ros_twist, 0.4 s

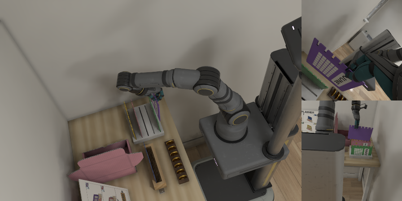R 347 -177 1088, 0 0 -100, -100 0 0, 0, tips 13 33 104, 19 44 106, 3 44 105. Base. Camera 464 602 2195, -7 -57 -82, -95 28 -12

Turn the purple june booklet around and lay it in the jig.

twist: {linear: {x: -0.005, y: 0.005, z: 0.002}, angular: {x: 0.00, y: 0.00, z: 0.00}}
gripper: {position: 0.000}
thumb: {thumb_x: 0.000, thumb_y: 0.000, thumb_z: 0.000}
index: {index_x: 0.000, index_y: 0.000, index_z: 0.000}
middle: {middle_x: 0.000, middle_y: 0.000, middle_z: 0.000}
cmd_vel: {linear: {x: -0.161, y: 0.169}, angular: {z: 0.008}}
